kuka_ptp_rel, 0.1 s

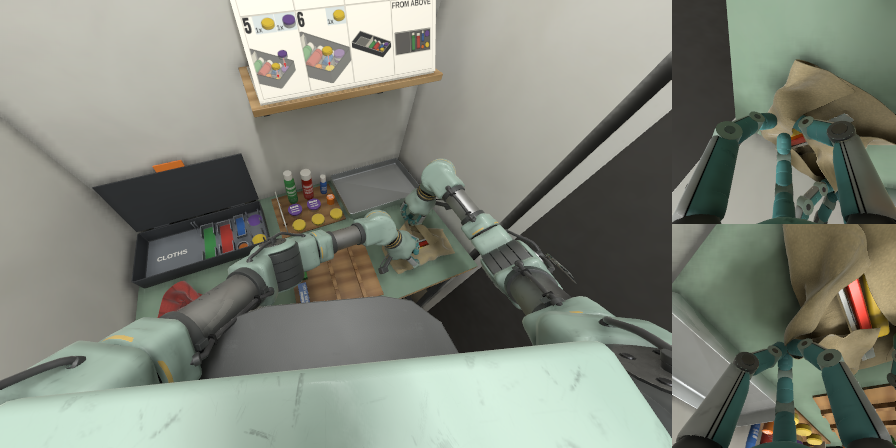R joints 38 30 -32 72 74 -105 -83, 571 -314 858, 14 4 -99, -67 74 -7, 0, tips 0 -4 148, 10 7 148, -5 5 148. L joints 49 -15 -84 50 81 -52 -35, 427 -291 838, -1 -60 -80, 27 77 -58, 18, tips 0 17 147, 15 -9 147, -15 -8 147. Torso joints 508. Base. Head -5 55. Camera 99 -9 1532, 57 -5 -82, -9 -100 0

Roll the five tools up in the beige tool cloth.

R: GRIP(32.1)
L: PTP_REL {A1 -0.01, A2 0.12, A3 0.01, A4 0.12, A5 0.00, A6 -0.02, A7 0.00}
L: GRIP(8.8)
L: SET_thumb({thumb_x 0.0, thumb_y -1.6, thumb_z 0.0})
L: SET_index({index_x -1.2, index_y 0.9, index_z 0.0})
L: SET_middle({middle_x 1.4, middle_y 0.8, middle_z 0.1})
